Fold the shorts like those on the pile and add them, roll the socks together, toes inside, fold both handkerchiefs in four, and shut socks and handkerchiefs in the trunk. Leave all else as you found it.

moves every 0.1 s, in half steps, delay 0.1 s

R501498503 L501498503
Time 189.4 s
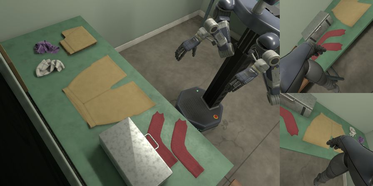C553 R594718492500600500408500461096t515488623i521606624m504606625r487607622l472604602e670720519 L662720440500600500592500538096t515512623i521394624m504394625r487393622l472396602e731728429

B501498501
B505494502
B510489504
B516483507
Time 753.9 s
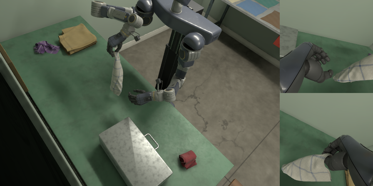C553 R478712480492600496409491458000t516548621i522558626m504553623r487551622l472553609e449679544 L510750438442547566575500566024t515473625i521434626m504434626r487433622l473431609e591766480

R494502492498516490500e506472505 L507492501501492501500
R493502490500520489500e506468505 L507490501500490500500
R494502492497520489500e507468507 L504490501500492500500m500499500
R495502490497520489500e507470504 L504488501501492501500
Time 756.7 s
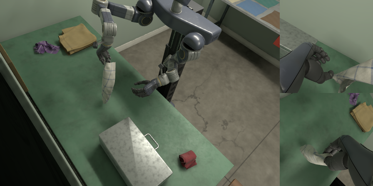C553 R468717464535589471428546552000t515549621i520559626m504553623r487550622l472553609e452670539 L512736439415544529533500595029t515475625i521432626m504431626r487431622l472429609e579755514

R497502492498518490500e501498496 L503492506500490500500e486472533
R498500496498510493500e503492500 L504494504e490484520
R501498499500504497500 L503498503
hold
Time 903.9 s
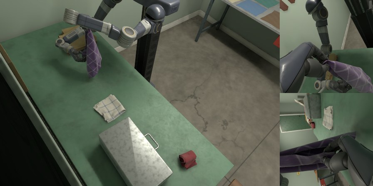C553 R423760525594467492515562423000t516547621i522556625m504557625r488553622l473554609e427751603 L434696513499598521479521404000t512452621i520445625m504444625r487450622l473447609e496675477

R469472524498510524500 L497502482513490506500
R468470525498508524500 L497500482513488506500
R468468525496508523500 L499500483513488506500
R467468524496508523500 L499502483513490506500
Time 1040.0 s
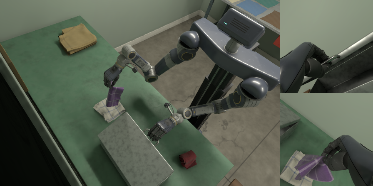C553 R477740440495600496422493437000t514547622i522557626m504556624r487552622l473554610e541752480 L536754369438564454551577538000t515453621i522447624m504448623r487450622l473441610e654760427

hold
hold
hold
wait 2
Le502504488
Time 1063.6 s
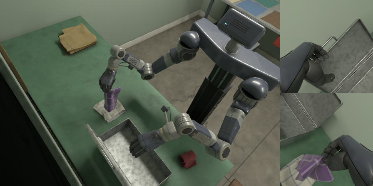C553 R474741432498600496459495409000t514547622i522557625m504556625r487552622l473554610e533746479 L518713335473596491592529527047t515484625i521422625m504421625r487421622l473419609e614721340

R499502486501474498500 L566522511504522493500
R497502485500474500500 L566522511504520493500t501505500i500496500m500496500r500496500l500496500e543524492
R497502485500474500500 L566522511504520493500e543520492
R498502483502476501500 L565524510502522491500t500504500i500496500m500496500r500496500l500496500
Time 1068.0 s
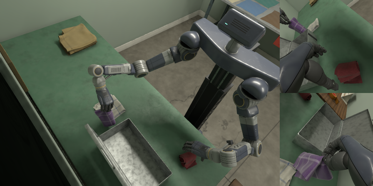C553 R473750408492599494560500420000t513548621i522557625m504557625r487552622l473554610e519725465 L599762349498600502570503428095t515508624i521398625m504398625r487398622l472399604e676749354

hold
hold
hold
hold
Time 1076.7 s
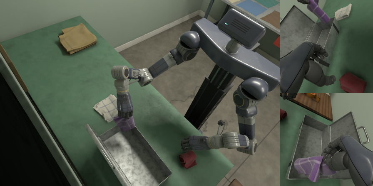C553 R502729387500600500526500404000t513548621i522557625m504557625r487552622l473554610e526731454 L590751354495600505598506480057t515488625i521415626m504415625r488416621l473414609e673753359

R524494512500528500500 L491490505512486505500t500503500
R524496512500528500500 L491490505512486505500t500502500i500503500r500501500l500502500
R527496512501526498500 L489490507512484505500
R527496512501526498500 L489490507511484506500i500501500r500502500
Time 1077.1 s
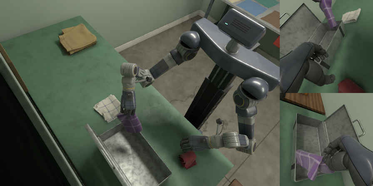C553 R507728389500600500505500400000t513548621i522557625m504557625r487552622l473554610e529736455 L588749355490599513599511492054t515487625i521418625m504418625r488417621l473415609e672753360

R525496510500526500500e508514506 L488490505511484506500t500495500i500502500m500501500
R525496510500526500500 L488490505512484505500t500500499i500501500m499500500l499501500
R524496512500526500500 L489490507512484505500t500496500i500503500m500502500
R525498510500526500500 L489492507512484505500t500501500i500500501m500501500r500501500l500501500
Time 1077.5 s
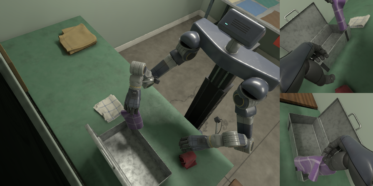C553 R512727391500600500485500401000t514548621i522557625m504556625r487552622l473554610e531739456 L585747357485597520599515505051t515485624i521420625m504419625r488419621l473417609e670755362

R524498509500526500500 L489492507510486503500t500495500i500502500l500501500
R520498507500526500500 L491492508510486503500t500499500i500501500r500502500
R518500507500526497500 L490492509510486503500t500501500m500502500
R518500507498526496500 L488494508510488503500t500502500l500501500
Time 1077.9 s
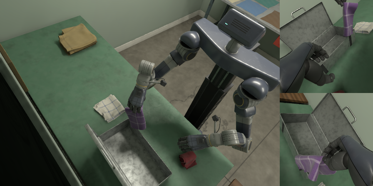C553 R517727393500600500466500406000t514548621i522557625m504556625r487552622l473554610e534741456 L582745358479594527597516518047t515483624i521422626m504420625r488420621l473418609e669757364

R518500507498526496500 L488494508510488503500
R518500507498526493500 L489494507510488501500m500501500l500501500
R516500506498526493500 L489492507510490501500
R515502507498526496500i498483493e495500509 L488494508512490502500t500499500i500501500r500501500l500501500
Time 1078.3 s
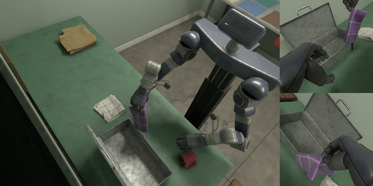C553 R521727394504600498448500415000t514548621i522557625m504556625r487552622l473554610e536743454 L579744360475591532595516528048t515485624i521422626m504421625r488421622l473419609e667758365

R516504506498526496500e482492524 L490494509512488502500m500501500
R516502506497526495500e473486529 L488494511510488501500l500501500
R516502506497526495500e471482528 L488494511510490501500
R516504506498526493500e471478525 L490494509510490501500i500501500r500501500l500501500
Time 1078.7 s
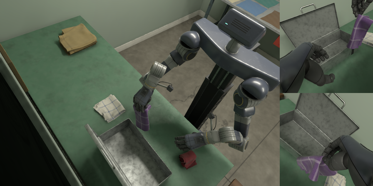C553 R524728394507600495432501427000t514547621i521558625m504556625r487552622l473554610e533742458 L576742361472588537592514537046t515484624i521423626m504422625r488422622l473420609e665758365

R515504504498526493500e470474524 L488496508510490501500t500495500i500503500m500501500
R515504504497526495500e470472524 L490496509512488502500t500499500i500501500m500501500r500501500l500501500
R515504504495526493500e471470520 L490494509512488502500
R515506504496526492500e472468518 L488494511509490502500t500501500m500501500r500501500l500501500
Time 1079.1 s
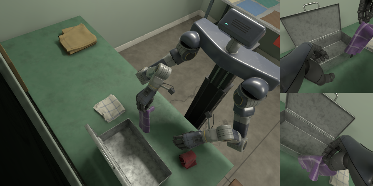C553 R527729395510599491419503442000t514547621i521558626m504556625r487552622l473554610e527736463 L573741363468585542588511546042t515481624i521425626m504423625r488422622l473421609e664759366

R513506503498526493500e473462514 L490496509509490502500
R513506500497526495500e474462512 L490496509510488501500i500501500r500501500l500501500
R513506500497526495500e475460508 L488498511512488502500t500499500
R512506502497524495500e478462508 L490498509510490501500
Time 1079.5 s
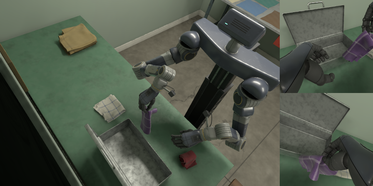C553 R530731395512598487409506459000t514547621i521558626m504555625r487552622l473554610e521729467 L570740365464581546584508554043t515483624i521424626m504424625r488423622l473422609e662759367

R507504504498516496500e487476503 L495498506506494499500
hold
hold
hold
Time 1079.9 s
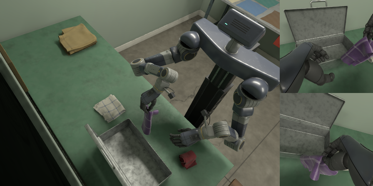C553 R532732395513598484405508470000t514547621i521558626m504555625r487552622l473554610e518723468 L568740366461579548581505558042t515482624i521425626m504424625r488424622l473422609e661760367

hold
hold
hold
hold
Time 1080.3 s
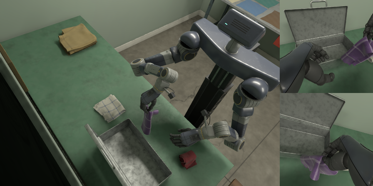C553 R532732395513598484405508470000t514547621i521558626m504555625r487552622l473554610e518723468 L568740366461579548581505558042t515482624i521425626m504424625r488424622l473422609e661760367

hold
hold
hold
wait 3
R496498502501510498500e492478501 L495500503503498503500i500499500
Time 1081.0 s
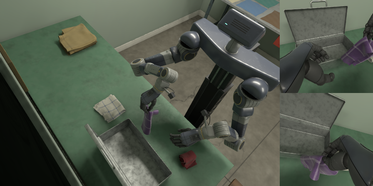C553 R532732395513598484405508470000t514547621i521558626m504555625r487552622l473554610e518723468 L568740366461579548581505558042t515482624i521425626m504424625r488424622l473422609e661760367

R492498501503518497500e484460500 L489502504508498506500t500501500l500499500
R489496501503522497500e483454499 L487504503508498506500
R489496501503522497500e484456497 L489504504509496505500i500499500m500499500r499499500
R489496501504522495500e486458498 L489502504509496505500
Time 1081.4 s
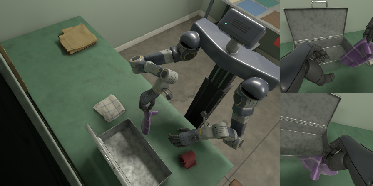C553 R530732395513598484402510480000t514547621i521558626m504555625r487552622l473554610e515717468 L566740367458576550580505559043t515482624i521424626m504424625r488424622l473421609e661761370

R490496502504520495500e488460498 L487502503508498506500t500501500r500499500
R490496502503520497500e491462498 L487502503508498506500
R489498501501522496500e494462495 L489504504506498505500t500501500i500499500m500499500l500499500
R490496499501522496500e494464495 L489504504506496505500
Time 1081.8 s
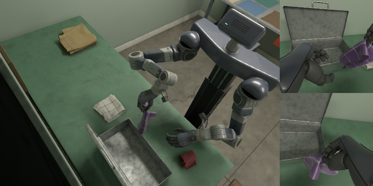C553 R527731395514598484401513497000t514547622i521558626m504555625r487552622l473554610e513708467 L563741367454570554579504561045t515483624i521423626m504423625r488423622l473421609e660762373

R489496501504522495500e495468493 L489504504509496505500t500501500r500499500
R489496501504520495500e497470495 L487502503509498505500
R490498502503520497500e497470497 L487502503508498506500t500501500i500499500m500499500r500499500l500499500
R490496502503522497500e498472493 L489502504508496506500
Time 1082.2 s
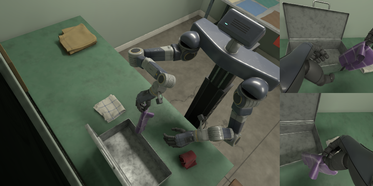C553 R524731395515598484402517513000t515547622i521558626m504555625r487552622l473554610e512701466 L560742368451565557578503563046t515484624i521423626m504422625r488422622l473420609e659763376

R490496502504522495500e499472492 L488504505508496506500t500501500r500499500
R490496499502522494500e498472496 L487502503508498506500
R490496499503520497500e499472494 L489502504509498505500t500501500i500499500m500499500r500499500l500499500
R490498499503520497500e501476493 L489504504509496505500
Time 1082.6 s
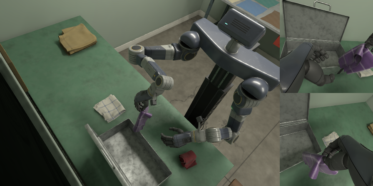C553 R522730395515597483407520530000t515547622i521558626m504555625r487552622l473554610e511694465 L557742368446559560576503565048t515485624i521422626m504422625r488421622l473419609e659764379

R489496501503522497500e502476491 L489504504506496505500t500501500i500499500r500499500
R490496502503522497500e502480491 L489504504506498505500
R490496502502522494500e502478494 L488502505508498506500t500501500i500499500m500499500r500499500l499499500
R489498501502520494500e502480494 L487502503508498506500
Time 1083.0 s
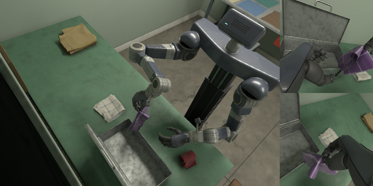C553 R519730395515597483413521545000t515547622i521558626m504555624r487552622l473554610e512689463 L554743369443554562574502567049t515485624i521421626m504421625r488420622l473419609e658765383

R489498501503520497500e502482494 L487502503509496505500t500501500i500499500r500499500l500499500
R490496502503522497500e505478488 L489504504509496505500l500499500
R492496501503520497500e505482488 L489504504508498506500
R496498502503512497500
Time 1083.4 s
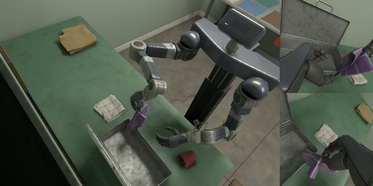C553 R516730395516597482422523559000t515547622i521558626m504555624r487552622l473554610e512685462 L550744370439547564573500569051t515486624i521420626m504420625r488419621l473417609e658766385

hold
R502498501
hold
hold
